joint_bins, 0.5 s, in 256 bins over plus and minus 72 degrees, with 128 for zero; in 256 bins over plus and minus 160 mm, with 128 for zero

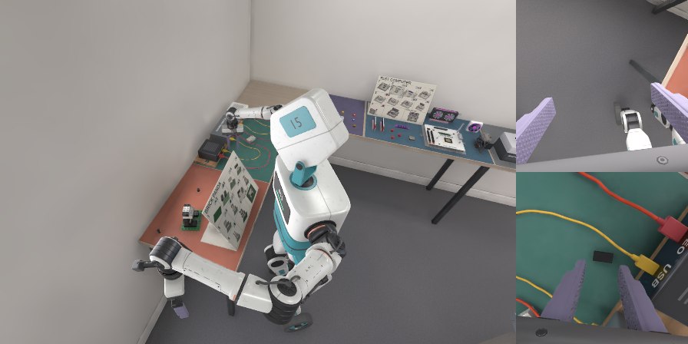R joints 90 103 -108 72 -85 73 -114, 233 -716 865, 0 0 -100, 99 -13 0, 43. L joints 124 35 -111 71 -64 98 -147, 532 255 1148, 0 0 -100, 0 -100 0, 128. Torso joints 391. Base. Camera 400 601 2029, -17 -67 -73, -98 21 4

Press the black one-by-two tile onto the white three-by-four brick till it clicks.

127 126 126 125 130 126 126 86 128 128 128 128 128 128 128 255 128 128 128 128
